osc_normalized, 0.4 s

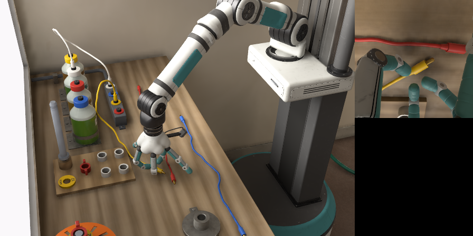R 664 285 17, 0 0 -100, 80 60 0, 24, tips 0 -20 133, 113 -37 129, 12 16 132, -12 16 133, -113 -36 129. Base. Camera 910 1335 998, -24 -77 -59, -95 30 0

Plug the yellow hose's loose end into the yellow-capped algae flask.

[-0.002, 0.002, -0.097, -0.004, 0.005, -0.006, 0.69, 0.000, 0.000, 0.000, 0.000, 0.000, 0.000, 0.000, 0.000, 0.000, 0.000, 0.000, 0.000, 0.000, 0.000, 0.000, 0.000, 0.000, 0.000]
